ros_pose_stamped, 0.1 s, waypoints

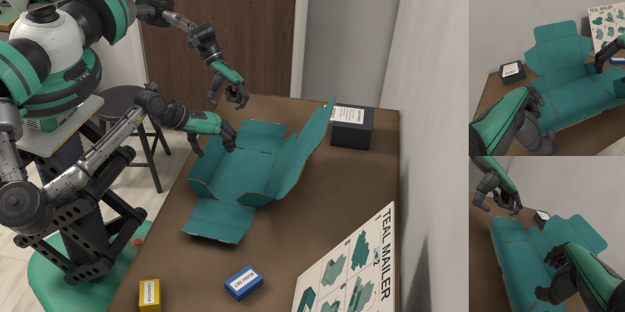R 491 -31 127, 15 12 -98, 76 63 19, 50, tips 15 14 124, 21 79 125, 4 79 125, -12 80 122, -28 82 109. L 448 174 103, 1 -47 -88, -100 -2 0, 32, tips 16 -15 108, 16 -79 109, 6 -43 74, -10 -40 66, -22 -39 60. Base. Camera 870 -901 861, -27 73 -63, 94 33 -2
right_pose: {position: {x: 0.4910, y: -0.0310, z: 0.1266}, orientation: {x: 0.424, y: 0.901, z: 0.083, w: 0.041}}
right_gripper: {position: 0.0500}
right_thumb: {thumb_x: 0.0152, thumb_y: 0.0141, thumb_z: 0.1243}
right_index: {index_x: 0.0211, index_y: 0.0790, index_z: 0.1252}
right_middle: {middle_x: 0.0038, middle_y: 0.0790, middle_z: 0.1249}
right_ring: {ring_x: -0.0121, ring_y: 0.0800, ring_z: 0.1217}
right_little: {little_x: -0.0276, little_y: 0.0817, little_z: 0.1091}
left_pose: {position: {x: 0.4477, y: 0.1736, z: 0.1027}, orientation: {x: 0.694, y: -0.678, z: 0.175, w: 0.171}}
left_gripper: {position: 0.0316}
left_thumb: {thumb_x: 0.0160, thumb_y: -0.0147, thumb_z: 0.1084}
left_index: {index_x: 0.0158, index_y: -0.0794, index_z: 0.1088}
left_middle: {middle_x: 0.0062, middle_y: -0.0433, middle_z: 0.0743}
left_ring: {ring_x: -0.0100, ring_y: -0.0399, ring_z: 0.0660}
left_little: {little_x: -0.0216, little_y: -0.0391, little_z: 0.0598}
base: {forward: 0.0000, left: 0.0000, turn_left: 0.000}

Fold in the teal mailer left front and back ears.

right_pose: {position: {x: 0.5096, y: -0.0224, z: 0.1162}, orientation: {x: 0.358, y: 0.932, z: 0.050, w: 0.026}}
right_gripper: {position: 0.0491}
right_thumb: {thumb_x: 0.0150, thumb_y: 0.0142, thumb_z: 0.1243}
right_index: {index_x: 0.0209, index_y: 0.0790, index_z: 0.1251}
right_middle: {middle_x: 0.0038, middle_y: 0.0791, middle_z: 0.1249}
right_ring: {ring_x: -0.0121, ring_y: 0.0795, ring_z: 0.1215}
right_little: {little_x: -0.0276, little_y: 0.0819, little_z: 0.1091}
left_pose: {position: {x: 0.4478, y: 0.1737, z: 0.1027}, orientation: {x: 0.691, y: -0.681, z: 0.172, w: 0.171}}
left_gripper: {position: 0.0315}
left_thumb: {thumb_x: 0.0159, thumb_y: -0.0147, thumb_z: 0.1077}
left_index: {index_x: 0.0157, index_y: -0.0795, index_z: 0.1088}
left_middle: {middle_x: 0.0062, middle_y: -0.0433, middle_z: 0.0744}
left_ring: {ring_x: -0.0101, ring_y: -0.0400, ring_z: 0.0652}
left_little: {little_x: -0.0214, little_y: -0.0391, little_z: 0.0598}
base: {forward: 0.0001, left: -0.0004, turn_left: 0.000}
